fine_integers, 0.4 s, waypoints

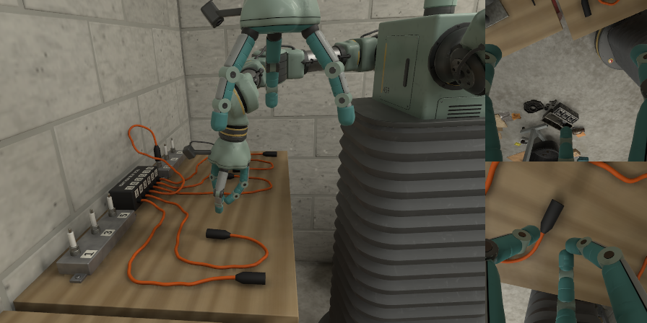R 529 127 91, 17 -6 -98, -24 -97 1, 22, tips 0 -41 146, 7 4 147, -7 4 146. L 438 403 346, 0 0 -100, 0 -100 0, 142, tips 0 82 147, 71 -41 147, -71 -41 147. Base. Camera 487 805 425, 0 -94 -34, -100 2 -4
52939,12735,9085,30711,-3772,2718,2230,0,-4092,14646,744,354,14708,-706,435,14642,43834,40320,34587,31396,3,-25,14210,0,8199,14658,7109,-4105,14653,-7108,-4106,14653,0,0,0

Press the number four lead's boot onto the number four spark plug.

52326,13985,4688,30777,-3789,2648,2177,0,-4174,14587,654,352,14720,-729,413,14598,43857,40199,34625,31393,4,-14,14210,0,8202,14656,7110,-4105,14652,-7109,-4106,14652,-9,-6,-1
